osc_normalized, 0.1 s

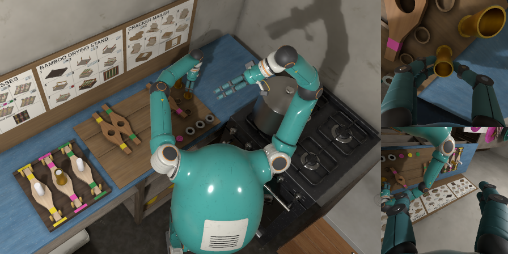R 182 37 636, 0 67 -75, -64 58 51, 126, tips 0 -75 146, 12 74 147, -12 74 147. L 635 63 95, -1 0 -100, 96 -28 -1, 28, tips 0 23 145, 12 -23 146, -12 -22 146. Base. Camera -596 359 1600, 53 -15 -83, -8 -99 13

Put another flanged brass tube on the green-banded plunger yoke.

[0.000, 0.000, 0.000, 0.000, 0.000, 0.000, -1.00, 0.000, 0.000, 0.000, 0.000, 0.000, 0.000, 0.000, 0.000, 0.000, 0.000, 0.000, 0.000, 0.000, 0.000, 0.000, 0.80, 0.000, 0.000, 0.000, 0.000, 0.000, 0.000, 0.000, 0.000, 0.000, 0.000, 0.000, 0.000]
